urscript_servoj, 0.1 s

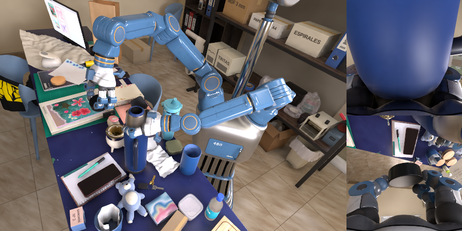R joints 66 25 62 65 -44 76 -74, 483 -525 357, 34 -11 -93, 49 87 8, 45, tips 0 -35 115, 15 38 118, -16 27 116. L joints -30 67 23 72 83 22 141, 457 -420 265, 8 -97 -21, 100 8 0, 49, tips 0 36 115, 15 -44 117, -16 -27 117. Torso joints 92. Camera 973 -213 800, -75 -9 -66, -22 97 13
servoj([1.1564, 0.4426, 1.0801, 1.1302, -0.7604, 1.3250, -1.2975]) # right
rq_move(155) # right
set_thumb([0.000, -0.035, 0.115]) # right
set_index([0.015, 0.038, 0.118]) # right
set_middle([-0.016, 0.027, 0.116]) # right
servoj([-0.5182, 1.1745, 0.4003, 1.2482, 1.4448, 0.3874, 2.4556]) # left
rq_move(146) # left
set_thumb([0.000, 0.036, 0.115]) # left
set_index([0.015, -0.044, 0.117]) # left
set_middle([-0.016, -0.027, 0.117]) # left
set_torso([0.092])

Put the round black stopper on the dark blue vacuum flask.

servoj([1.2483, 0.3396, 1.1953, 1.2599, -0.6824, 1.3206, -1.3145]) # right
rq_move(188) # right
set_thumb([0.000, -0.018, 0.109]) # right
set_index([0.011, 0.019, 0.112]) # right
set_middle([-0.013, 0.017, 0.111]) # right
servoj([-0.5211, 1.1725, 0.3949, 1.2468, 1.4380, 0.3891, 2.4653]) # left
rq_move(179) # left
set_thumb([0.000, 0.018, 0.108]) # left
set_index([0.015, -0.027, 0.114]) # left
set_middle([-0.014, -0.014, 0.112]) # left
